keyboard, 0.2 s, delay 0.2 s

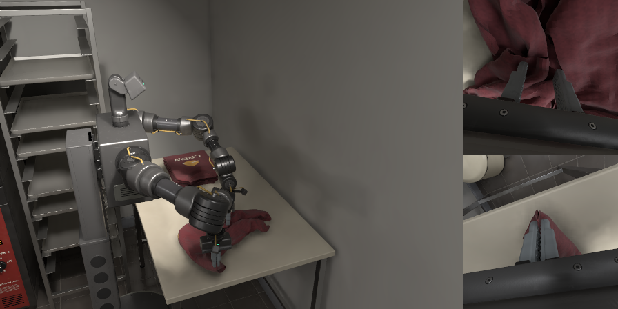R -54 988 1124, 0 100 0, -96 0 -27, 3. L -14 1029 1468, 0 100 0, 17 0 -98, 38. Base. Camera 1079, 0 43 90, 100 -1 0

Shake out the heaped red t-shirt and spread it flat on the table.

R> x3 L> a1
